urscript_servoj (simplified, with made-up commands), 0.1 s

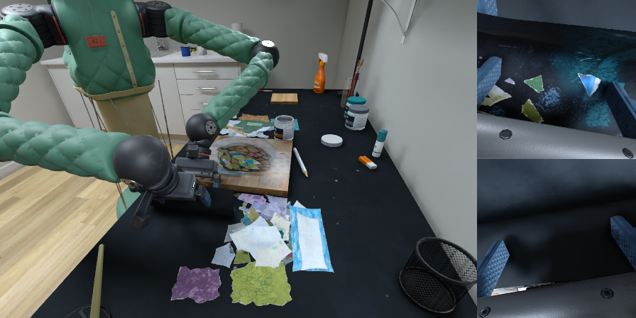R joints 70 17 -74 62 -82 93 -98, 896 5 824, -38 32 -87, -64 -77 0, 108. L joints 71 37 -93 97 -127 41 -151, 867 30 777, 47 -44 -76, -69 -73 0, 110. Torso joints 656. Camera 1334 -79 1201, -74 41 -53, 52 86 -5
right: servoj([1.2258, 0.3015, -1.2975, 1.0741, -1.4322, 1.6207, -1.7138])
right: rq_move(4)
left: servoj([1.2411, 0.6399, -1.6172, 1.6905, -2.2115, 0.7117, -2.6272])
left: rq_move(0)
set_torso([0.656])

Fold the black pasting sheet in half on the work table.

right: servoj([1.2162, 0.3030, -1.2995, 1.1158, -1.4339, 1.6085, -1.6769])
left: servoj([1.2400, 0.6422, -1.6191, 1.6916, -2.2080, 0.7125, -2.6287])
